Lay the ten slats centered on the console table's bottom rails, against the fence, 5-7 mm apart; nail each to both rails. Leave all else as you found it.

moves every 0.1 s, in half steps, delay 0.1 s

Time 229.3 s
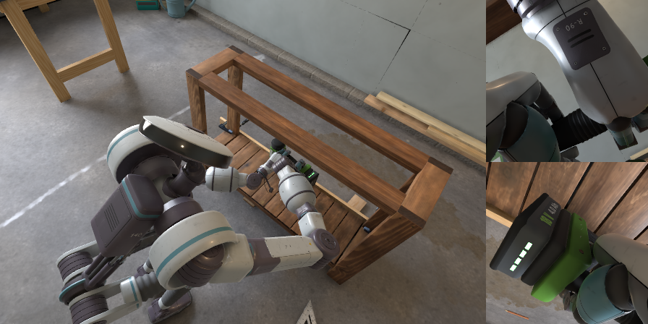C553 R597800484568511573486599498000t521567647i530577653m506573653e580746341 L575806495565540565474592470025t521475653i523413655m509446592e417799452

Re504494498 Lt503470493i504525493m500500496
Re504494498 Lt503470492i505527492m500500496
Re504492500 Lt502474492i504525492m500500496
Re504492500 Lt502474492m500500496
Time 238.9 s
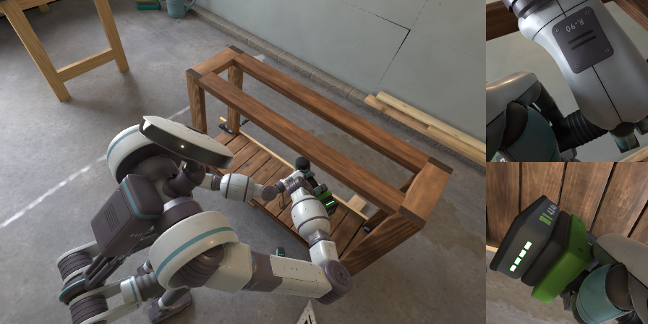C553 R622800444586508550489599502000t521568647i530577653m506573653e585744312 L605805461581539544467592479021t522474653i524424652m509443578e438799448

Re504492504 Lt500500499i500497500
R500494502e504492502 Li499497500
Re504492502 Lt500498500
Re502496502 Li499500500
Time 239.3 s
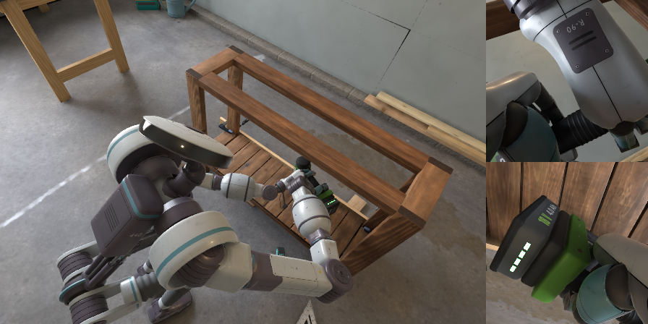C553 R623800445586509551489599502000t521568647i530577653m506573653e585743313 L605805461581539543467592479025t522477652i524420652m509443579e439799449

Re502496500 Lt500496500i500501500
Re502496502
Re504494502 Lt499495499
Re504494502 Lt499498500i499493502m500502514
Re502496502 Lt499499501i499496503
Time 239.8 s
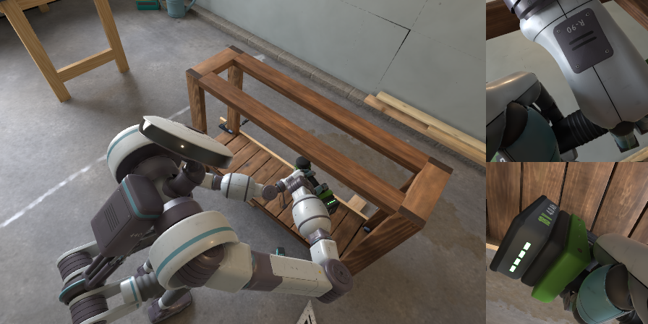C553 R623800445586508551489599502000t521568647i530577653m506573653e585743313 L605805461581539543467592479024t522477653i524421652m509443579e439799449

Re502494502
Re502494500 Li500503500
Re504492500 L498506504t500492499i501506498
Lt501480496i503516495m500500499
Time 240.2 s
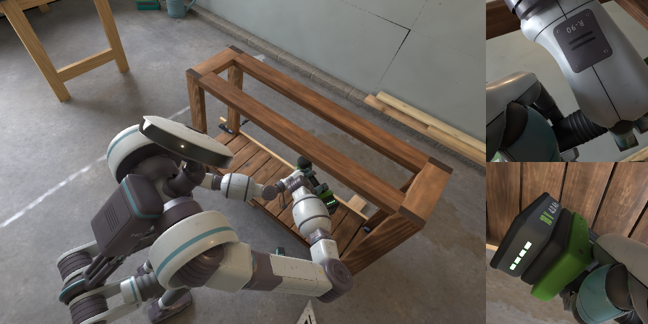C553 R623800445586509550489599502000t521567647i530577653m506572653e585743313 L605805461581539543467592479026t522477654i523416655m509446591e438799449

Lt502470493i504525492m500500496
Lt502471492i504528491
Lt502474493i504526491m500500496
Lm500500496
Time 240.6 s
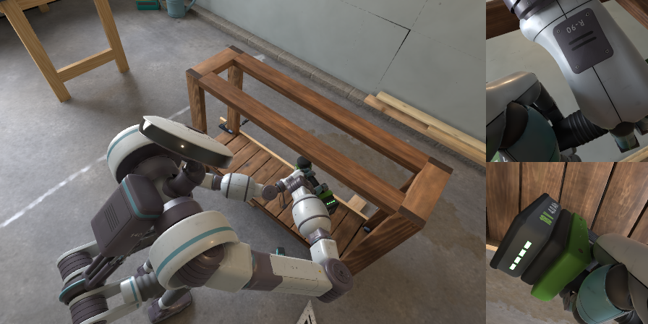C553 R623800445586509550489599502000t521568647i530578653m506572653e585743313 L605805462581540544467592478014t522468652i524422653m509446587e438799449

R500492500
Lt502473492i504523492m500500496
hold
L498506502m500500497
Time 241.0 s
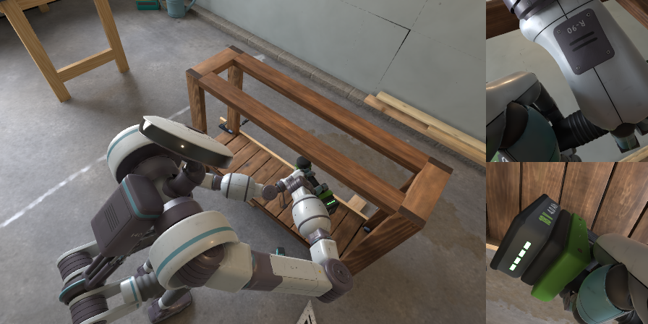C553 R623800445586508550489599502000t521568647i530578653m506572653e585743313 L605805462581540544467592478014t522468652i524424653m509445583e438799449

Lm500500497
hold
R498490502 L496504504
R498488504e504492504 L495500506
R495480510e505490509 L493492513
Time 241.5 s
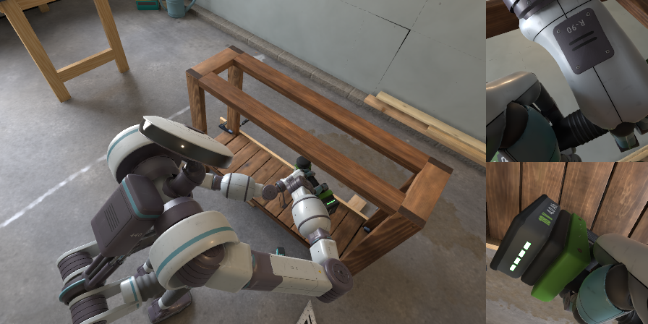C553 R623800445586508550490599502000t521568647i530578653m506572653e585743313 L605805462581540543466592478013t523468652i524424653m509444579e438799449

R492472515e507488515 L492480519
R492460521e508482521 L490466523
R492456515498502502500e508480517 L492460517500504498500
R504466476498514502500t503511495e507486495 L514466485500514498500
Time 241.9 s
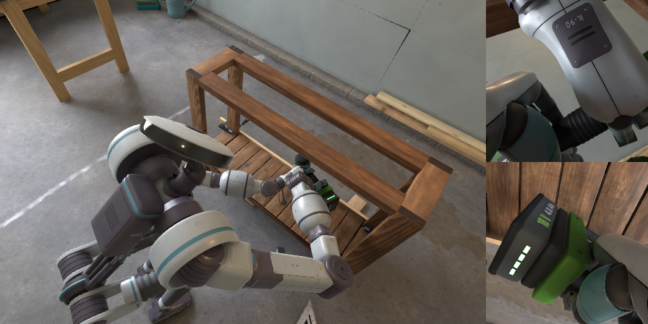C553 R622795449586508550490599502000t521568647i530578653m506572653e586742316 L604802466581541543466591478014t525469653i524426653m509444579e437798451

R517480431498526502500e503496472 L538472446502526498500t498472492i503519493
R525488410498532502500m500495498e500500458 L550472427502532500500
R523492414498530502500e500500462 L547478428502532500500t499471492i503519493
R512506439498520502500e499502472 L528494446502522498500
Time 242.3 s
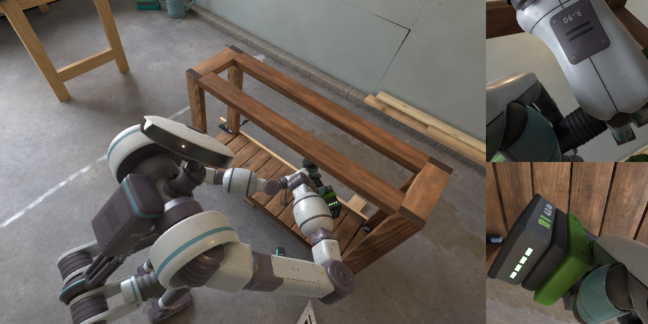C553 R625792436593508536490599504000t521568647i530578653m506573653e586741311 L611799456586540530463591483015t525471653i524428652m509444579e441795455

R504524462e496506479 L510514465
R500528476e496506481 L498520476500502500500
R500522478e496506483 L498514480
R500518482e497504486 L500516484
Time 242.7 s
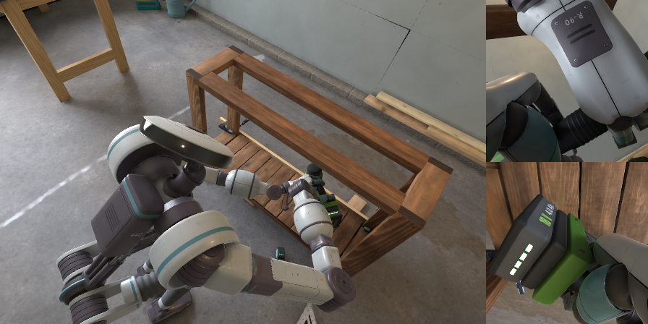C553 R628797426596508528491599504000t521568647i530577653m506572653e586743306 L615803447589540522462592487014t524471653i525428652m509444579e445794455

R499514486e499502490 L499516488
R499504492e501498494 L499510494
Re500498498
hold
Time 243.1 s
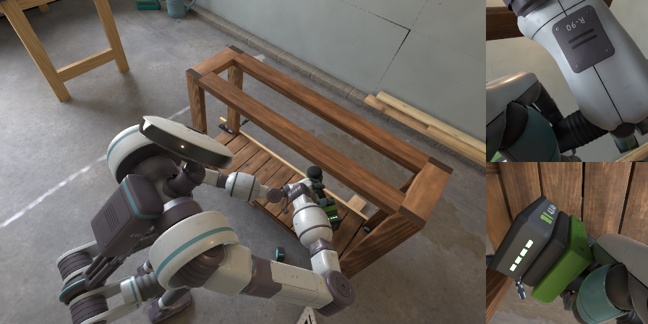C553 R628800423596508528491599505000t521568647i530577653m506572653e585744303 L616805444589540522462592488014t522470653i524428652m509444578e446795453

Lt503472492i503518492
L500512504t502479495i502514495
R502496502 L502510504t501493499i501505499
R508496503 L504510504t500501500i500500501
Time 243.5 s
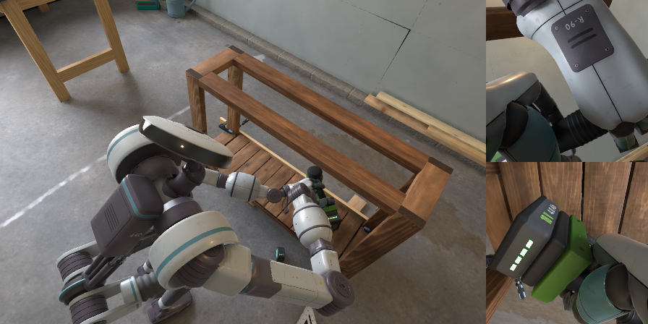C553 R628800423596508528491599505000t521568647i530577653m506572653e585744303 L616805444589539522462592488014t523470653i524428652m509444579e446795453

R512494503t503512494 L508508505
R516494504e506490505 L510508505t500500499i500500499
R516494504e506490505 L510508505t500498500
R514496503e504494502 L508508505t500499499i500498499
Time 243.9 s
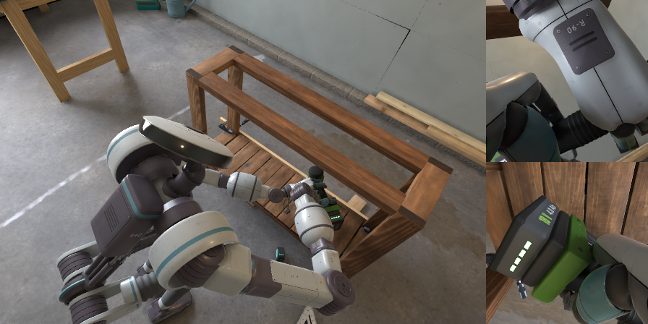C553 R630800423596508528490599505000t521568647i530577653m506572653e585744303 L618805444589539522462592488021t522476653i524426653m509444578e448795453

R510496501e502496502 Lt499501500i498490501m500502504
Re502496500 L500510504i497485502m500501505
Lt499499500m500501511
Lt499497500i499494501
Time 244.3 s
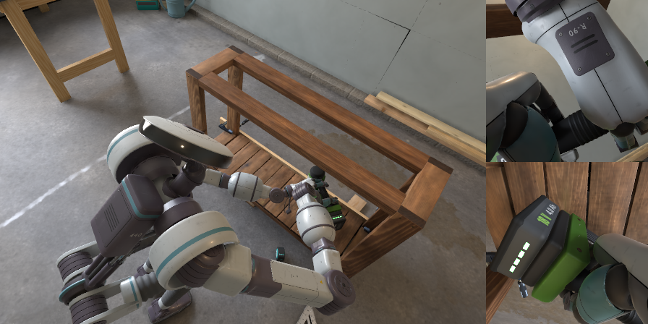C553 R633800424596508528490599505000t521568647i530577653m506572653e585743304 L619805444589539523463592488029t522479653i522413654m509445582e449795453

Lt499496500i500501500m500500512
L500504504i501505500m500500506
Lt500498500
Li500504500m500499501
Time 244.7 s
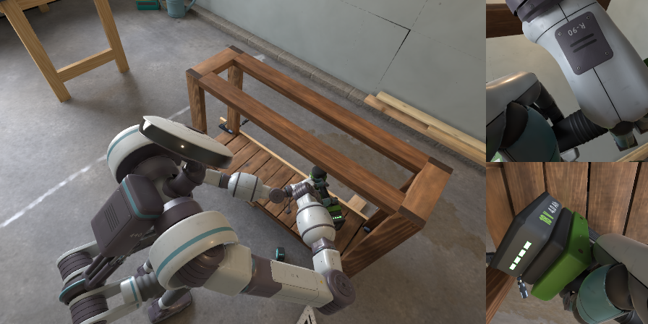C553 R633800424596508528490599505000t521568647i530577653m506572653e585743304 L619805444589539523463592488027t521477653i523414655m509446592e449795453

Li500504500
Lt500494499i500504499m500499500
Lt501482497i502514496m500500498
Lt502471493i504524492m500500496
Lt502470492i504526491m500500496
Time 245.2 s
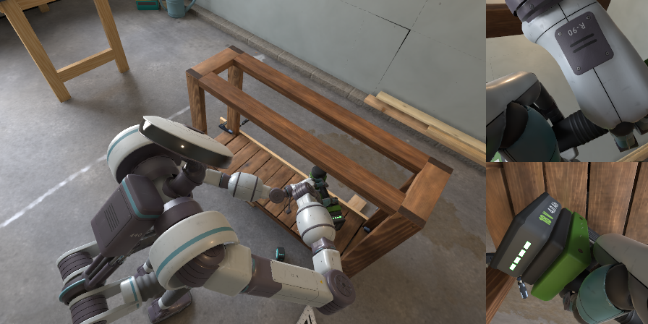C553 R633800424596508528490599505000t521568647i530578653m506572653e585743304 L619805444589539523463592488018t522471653i523419654m509446590e449795453

Lt502474493i504525492m500500496
Lm500500496
Lm500500496
Lt502473492m500500496
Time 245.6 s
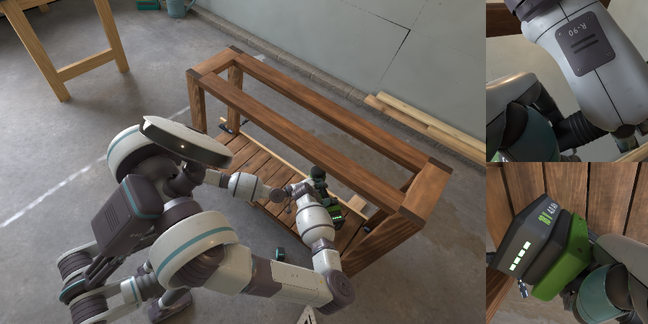C553 R633800424596508528490599505000t521568647i530578653m506572653e585744304 L619805445589540523462592487014t522469652i524423653m509445585e449795453

hold
Lm500500497
hold
R500490502 L498504504m500500497
R498488504 L497500508
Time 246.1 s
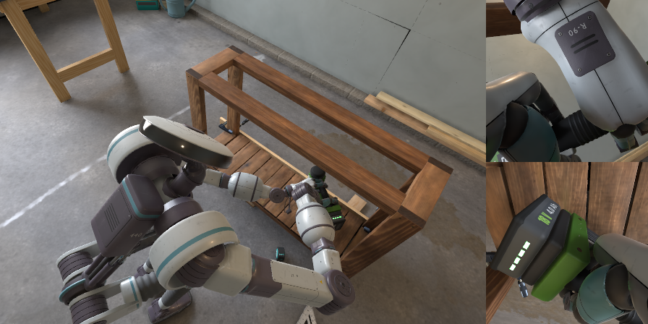C553 R633800424596507528491599505000t521568647i530578653m506572653e585744304 L619805445589540523462592487014t522469652i524424653m509444581e449795453

R497480512 L497492514
R496472518e507488515 L496482522
R498462524e510482519 L495468526
R496458520496502504500e510482519 L498460524500502500500
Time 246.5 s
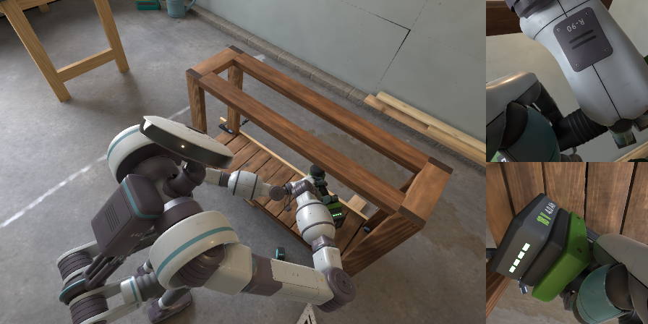C553 R632797427596508528491599505000t520568647i530577653m506572653e585743306 L619803447589540522462592487014t524469652i524425653m509444579e448794454

R499468494496512502500e505490509 L508466501500512498500i503519493
R502480464498522502500e500498498 L521474474500524498500
R503488450498528502500e499502494 L524476460502528500500
R501488452500528502500e498504496 L526478460502528500500
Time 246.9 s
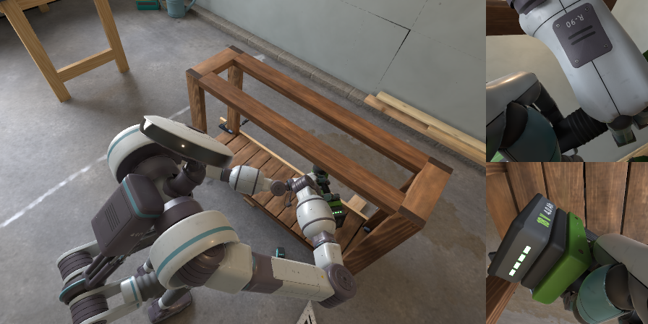C553 R632793425598508520491600504000t520568647i530578653m506572653e586741308 L621800447591540514461592489015t525471653i524427652m509444579e450791459

R500488456500528502500e498504498 L526480462500530498500
R500492458498526502500e498504500 L526486462500528500500
R498508464498518502500e497506494 L513502469502518500500
R495524471e493512487 L499516474
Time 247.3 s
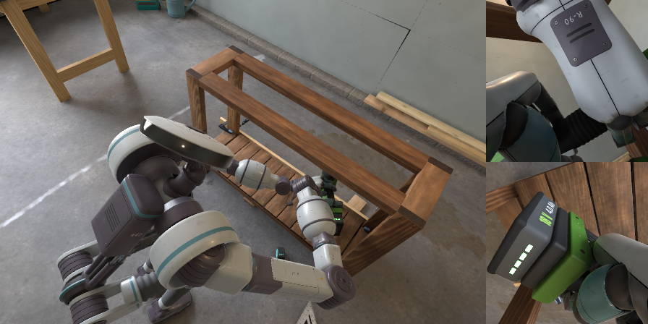C553 R633792413600508499493600507000t521568647i530577653m506572653e586743307 L628799437592540494460592498015t525471653i524427652m509444579e459782468

R494526477e494510481 L492520479
R494518479e496506481 L492514481
R494514483e498502484 L494516483
R495512485e497502486 L495518487500500502500t501472492i503518493
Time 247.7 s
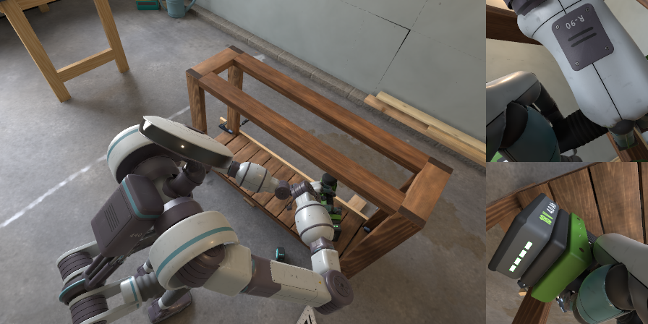C553 R632799408600507497493600507000t521568647i530578653m506572653e584745304 L627804432592539493461592500014t523470652i524427652m509444579e461781467

R497502492e499500492 L497510494
R496496498i499483495e502496496 L496506500
Re502494498
hold
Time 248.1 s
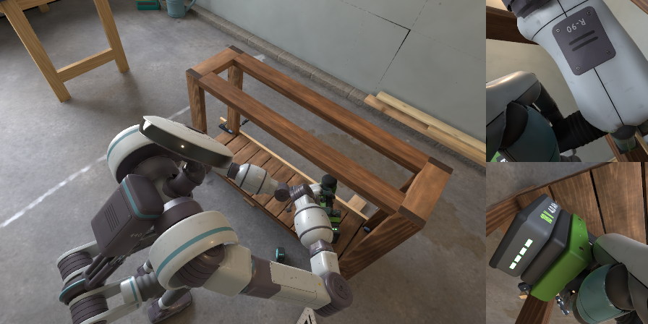C553 R632800406600507497493600507000t521568647i530578653m506572653e584746303 L627805430592539493460592500014t522470652i524427652m509444578e461782466

R500492500 L500510502t502479495i502514495
R502492500 Lt501493499i501505499
R504494500 L502510502t500501500i500500501
R508494501 L504508504i500500499
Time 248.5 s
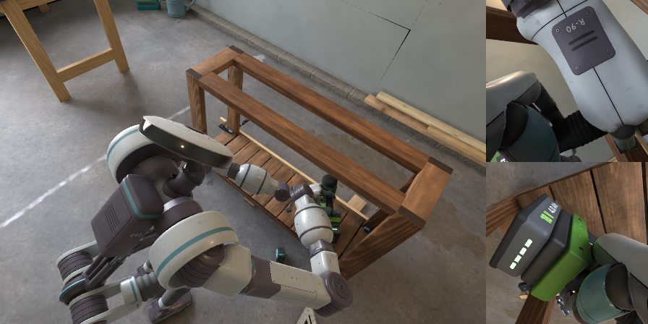C553 R632800406600507497494600507000t521568647i530578653m506572653e584746303 L627805430592539493461592500015t522470652i524427652m509444579e461782466

R510494501 L506508505t500500499i500500499
R512494501 L504510504t500498499i500500499
R510496499 L502510504t500499499i500498500
R506496501 L500510504t499500500i499491501m500500503
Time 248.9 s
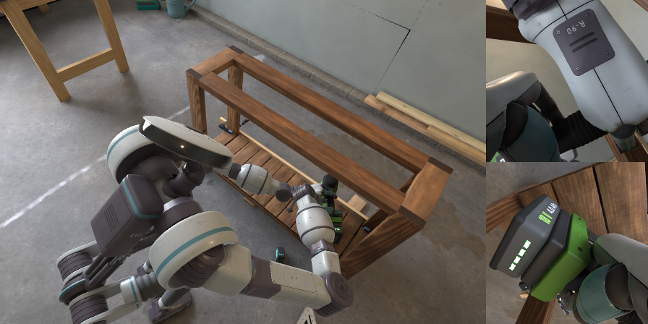C553 R635800406600507497493599507000t521568647i530578653m506572653e584745303 L629805430592539494461592500022t522476652i524424652m509444578e463782465

Li498486502m500504507
Lt499499501m500504511
Lt499498501i499494501m499500511
Li500500501m499498511
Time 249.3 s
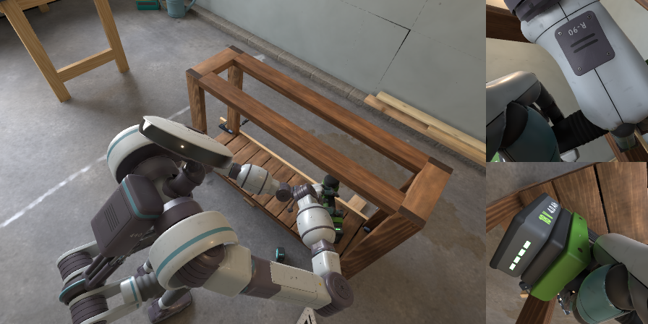C553 R635800406600508497493599507000t521568647i530578653m506572653e584745303 L629805430592539494461592500029t522478653i522411654m509448587e463782465

Li500504500m500498506
L500506502m500499502
Li501506500
hold
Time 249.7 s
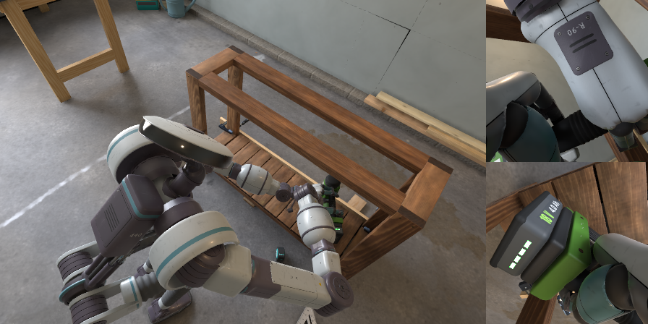C553 R636800406600508497492599507000t521567647i530578653m506572653e584745303 L629805430592539494461592499027t521477654i522414655m509446592e463782465

L500506504i500504500
Lt500493499i500505499
Lt501481496i502515496m500500498
Lt502470493i504525492m500500496
Lt503470492i505527490m500500496
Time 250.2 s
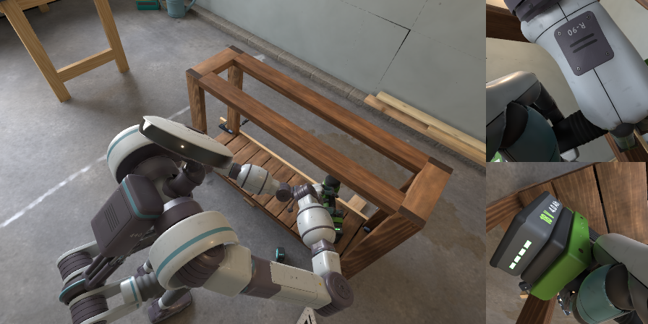C553 R636800406600508497492599507000t521567647i530578653m506572653e584745303 L629805430592539494461592499021t522474653i523419654m509446591e463782465

Lt502473493i504526491m500500496
Lm500500496
Li504523492m500500496
Lt502472492m500500496
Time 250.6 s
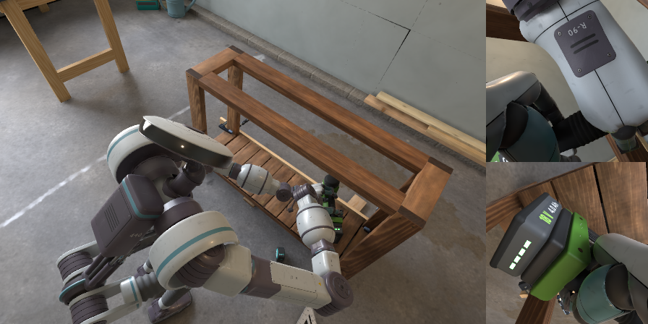C553 R635801407600507497493599507000t521567647i530578653m506572653e584745303 L629805430592540494460592499014t522469652i524424653m509445585e463782465

hold
Lm500500497
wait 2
R500492500 L498506504m500500498
R502488504 L499504506
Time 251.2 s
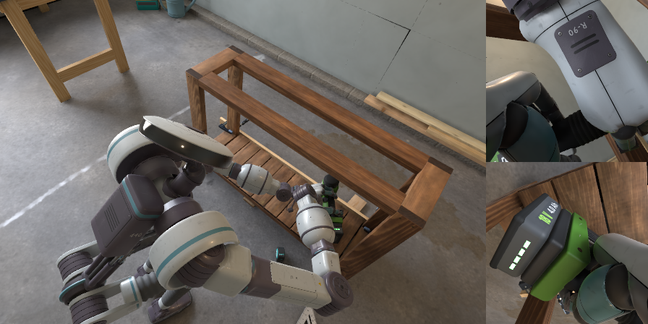C553 R635801407600507497493600507000t521567647i530578653m506572653e584745303 L629805430592540494460592499014t522469652i524425653m509444580e463782465

R503480510 L501494514
R502472518 L500484520
R504462522t503512494 L502470524
R504458521500502504500 L504462522500502500500
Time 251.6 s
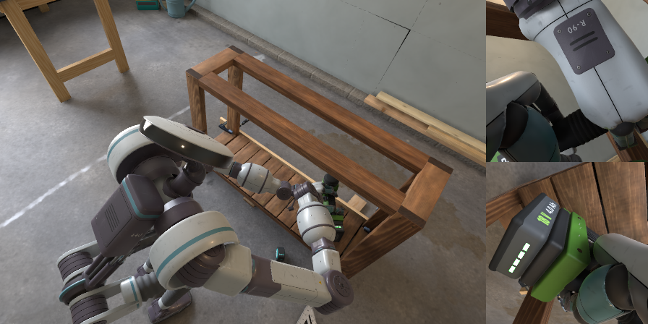C553 R636798409600507497493600507000t520568647i530577653m506572653e584745305 L630804433591540494460592499014t523469652i524425653m509444579e463781466

R504466500500514504500 L516468502500514498500
R504478476500524502500e502496516 L526474477500526498500
R503486466500530502500e499502514 L534480465502532498500
R505488466500532502500e498504516 L534480465502532498500
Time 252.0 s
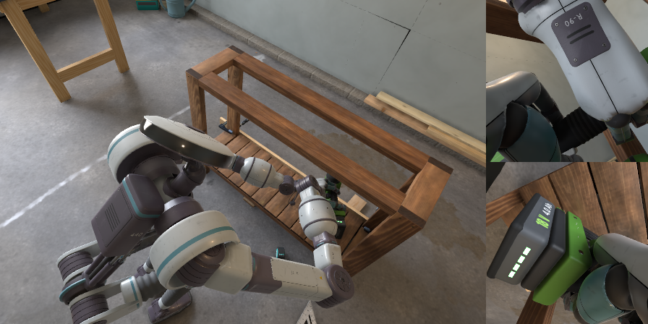C553 R637793409599507488494600507000t520568647i530577653m506572653e585743309 L633800433590540485460592502014t525470653i524427652m509444579e469774472

R505488470500532502500e498506520 L533480469502532500500
R507492473500530502500e498504518 L529484471502530500500
R498506476500520504500e495508506 L513500475502520500500
R490522479e493512489 L494516477
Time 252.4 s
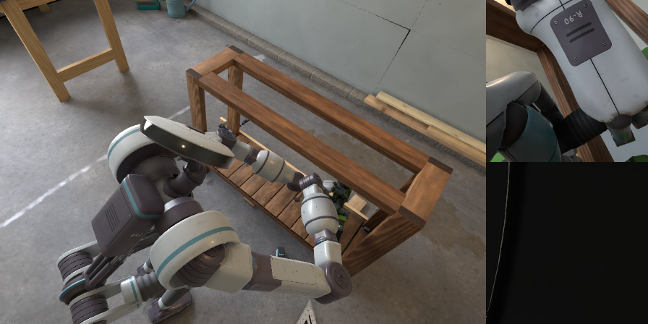C553 R638792401594507467496600508000t520568647i530577653m506572653e585745312 L641799425585539465462592511015t524471653i525428652m509444579e486758475

R486526480e493512485 L484522480
R486518482e494510481 L484516482
R489514485e496506481 L487516487
R491512489e497504488 L491518489
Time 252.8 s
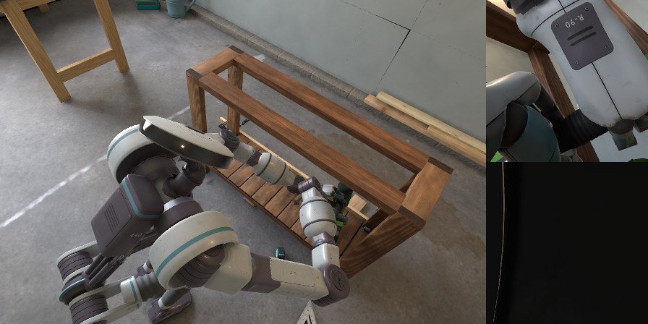C553 R636798396593507463496600508000t521568647i530578653m506572653e583748310 L639803420584539462463592513014t523470653i525428652m509444579e487760472

R495504493e499502492 L494512495
Rt502512494e501498494 L496508500500500502500
Lt504473492
hold
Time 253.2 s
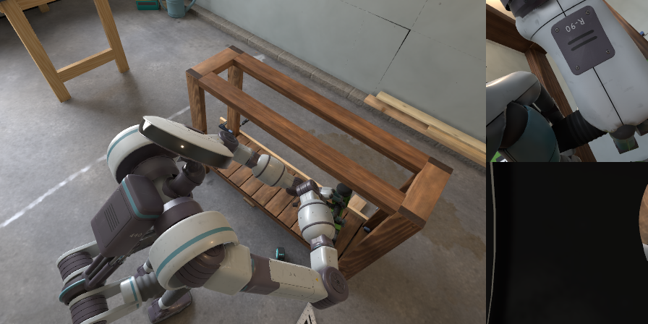C553 R635800395593507463496600509000t521568647i530578653m506572653e583749308 L638805419584540463462592513014t522469652i525428652m509443578e486761472

L500510502t503479495i502515495
R502494498 L502510500t501493499i501505499
R504494496 L504510500t500501500i500501500m500500501
R509494495 L506510501i500500499m500501500
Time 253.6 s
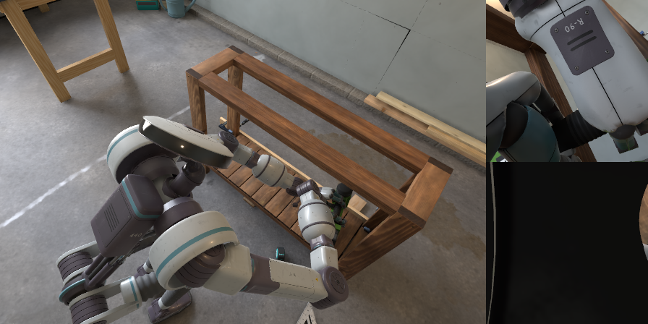C553 R635800395593506463497600509000t521568647i530578653m506572653e583749308 L638805419584540463463592513014t522470652i525427653m508443579e487761471

R513496493 L508510501t500500499i500500499m500501500
R513496493 L508510499t500498499m500501500
R511498493 L506510501t500499500i500499500
R506498497 L504510504t500501500i499491501m500500503
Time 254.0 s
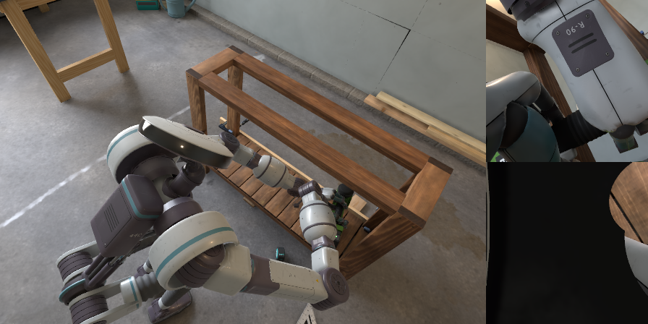C553 R638800393593507463496600509000t520568647i530578653m506572653e583748307 L640805417584540463463592514021t522475653i525424653m508443579e488761470

Lt500501500i498486501m500503507
Li497486501m500503512
Li498494501m500502510
Lt499498500m500500510
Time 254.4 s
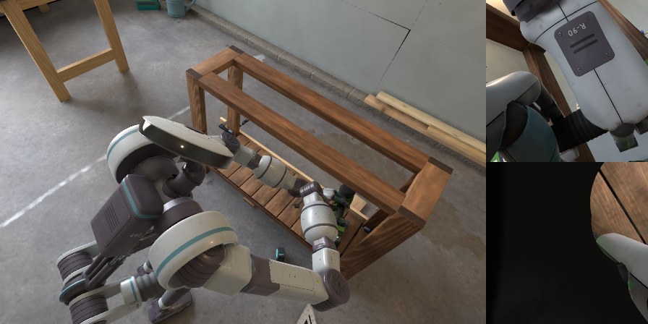C553 R639801393593508463496599509000t521567647i530577653m506572653e583748306 L640806417584540463463592513029t522477653i523411654m508446585e489761469

Li500503501m500499505
L502504504t500499500i501504500m500499503
Li501505500m500499501
Li500506500
